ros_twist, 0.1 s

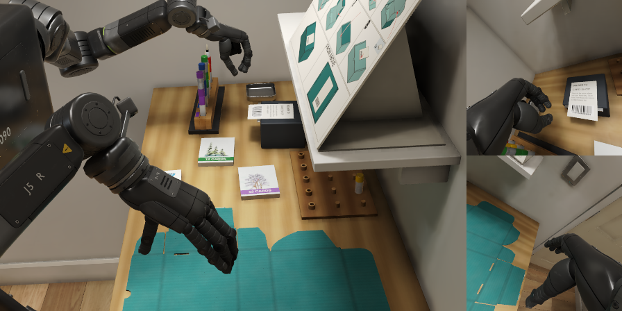R 407 -199 262, 0 0 -100, 100 0 0, 96, tips 15 -12 123, 21 106 124, 4 106 125, -13 107 122, -28 104 102. L 351 571 175, 13 3 -99, -74 -66 -12, 9, tips 15 -35 124, 23 -59 125, 6 -59 125, -10 -41 64, -22 -39 59. Base. Camera 597 -794 807, -17 83 -54, 99 17 -5

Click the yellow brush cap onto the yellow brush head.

right_twist: {linear: {x: 0.000, y: 0.000, z: 0.000}, angular: {x: 0.00, y: 0.00, z: 0.00}}
right_gripper: {position: 0.096}
right_thumb: {thumb_x: 0.000, thumb_y: 0.000, thumb_z: 0.000}
right_index: {index_x: 0.000, index_y: 0.000, index_z: 0.000}
right_middle: {middle_x: 0.000, middle_y: 0.000, middle_z: 0.000}
right_ring: {ring_x: 0.000, ring_y: 0.000, ring_z: 0.000}
right_little: {little_x: 0.000, little_y: 0.000, little_z: 0.000}
left_twist: {linear: {x: 0.160, y: -0.150, z: -0.058}, angular: {x: 0.03, y: -0.38, z: 0.07}}
left_gripper: {position: 0.012}
left_thumb: {thumb_x: 0.000, thumb_y: 0.000, thumb_z: 0.000}
left_index: {index_x: -0.001, index_y: -0.012, index_z: 0.000}
left_middle: {middle_x: 0.000, middle_y: 0.000, middle_z: 0.000}
left_ring: {ring_x: 0.000, ring_y: -0.001, ring_z: 0.010}
left_little: {little_x: 0.000, little_y: 0.000, little_z: 0.000}
cmd_vel: {linear: {x: 0.000, y: 0.000}, angular: {z: 0.00}}
